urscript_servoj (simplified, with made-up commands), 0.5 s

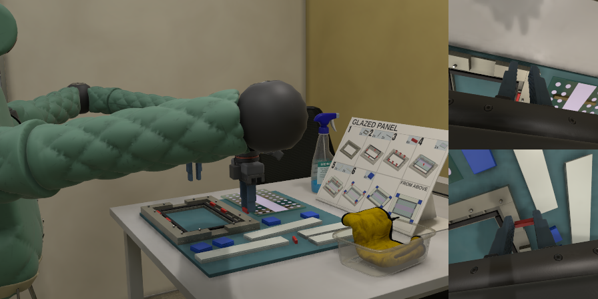R joints 102 30 -103 110 -83 80 -105, 694 -8 88, 1 0 -100, 6 -100 0, 29. L joints 106 67 -107 121 94 -85 -29, 644 352 94, 0 0 -100, 99 13 0, 18. Torso joints 490. Camera 233 -1225 476, 31 94 -18, 95 -32 -3
right: servoj([1.7857, 0.5294, -1.7994, 1.9259, -1.4526, 1.3938, -1.8350])
right: rq_move(188)
left: servoj([1.8523, 1.1696, -1.8615, 2.1189, 1.6376, -1.4845, -0.5050])
left: rq_move(213)
set_torso([0.490])

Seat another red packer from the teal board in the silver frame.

right: servoj([1.7945, 0.4660, -1.7788, 2.1332, -1.4675, 1.3713, -1.6012])
right: rq_move(201)
